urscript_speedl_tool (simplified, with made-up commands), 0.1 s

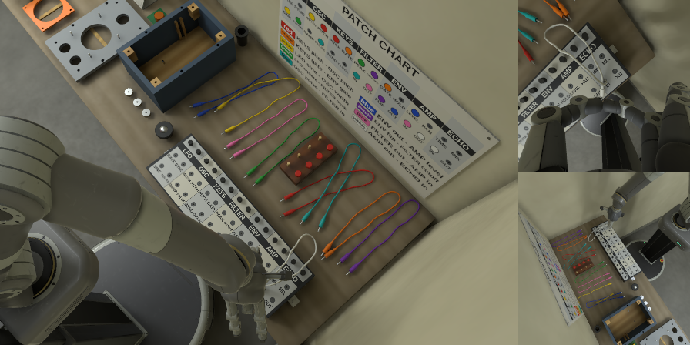R -29 1052 77, 15 99 -5, -8 -4 -100, 0, tips 0 -13 157, 30 114 166, 0 8 158, -30 108 170. Base. Camera 1184, -2 95 32, 100 2 0

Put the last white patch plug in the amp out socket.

speedl(in_tool([-0.007, -0.001, 0.081, 0.00, 0.00, 0.00]), a=5)
rq_move(221)
set_thumb([0.000, 0.000, 0.000])
set_index([0.000, -0.019, 0.017])
set_middle([0.000, 0.000, 0.000])
set_ring([0.000, 0.000, 0.000])
set_base([0.000, 0.000, 0.00])
